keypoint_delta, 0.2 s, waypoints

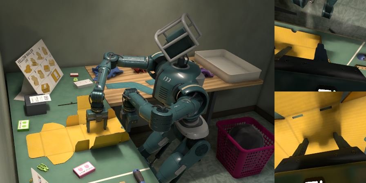R -140 976 1331, 0 100 0, 92 0 38, 84. L 32 906 1250, 0 100 0, 39 0 -92, 0. Base. Camera 991, 4 48 88, 100 -9 0

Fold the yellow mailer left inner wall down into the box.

R501515500499500500499500500 L469492487499500500499500500 B500500500
